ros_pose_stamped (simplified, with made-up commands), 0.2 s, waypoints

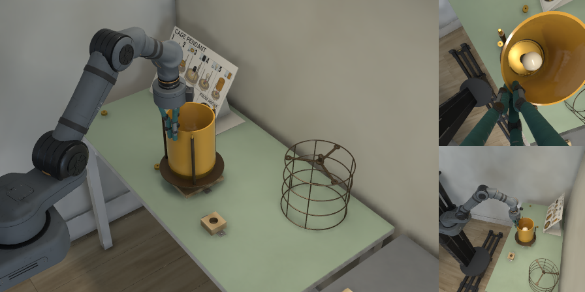R 622 196 240, 3 3 -100, 95 30 3, 7. Base. Camera -100 -1017 1333, 46 62 -63, 80 -60 -1
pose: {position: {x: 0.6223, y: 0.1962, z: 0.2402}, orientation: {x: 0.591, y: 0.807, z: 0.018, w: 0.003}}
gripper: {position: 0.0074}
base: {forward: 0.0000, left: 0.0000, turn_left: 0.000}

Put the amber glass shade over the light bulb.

pose: {position: {x: 0.6221, y: 0.1961, z: 0.2319}, orientation: {x: 0.590, y: 0.807, z: 0.027, w: 0.010}}
gripper: {position: 0.0000}
